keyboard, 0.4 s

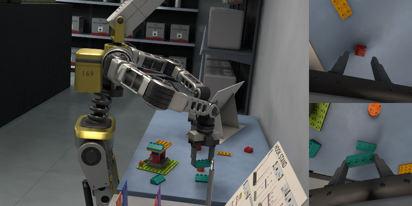R 226 588 1532, 1 100 0, 92 0 38, 62. L 252 606 1908, 0 100 0, -80 0 -60, 55. Base. Camera 675, 2 23 97, 100 -7 0

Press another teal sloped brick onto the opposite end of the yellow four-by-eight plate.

R> a28 r13 w35 q30 x10
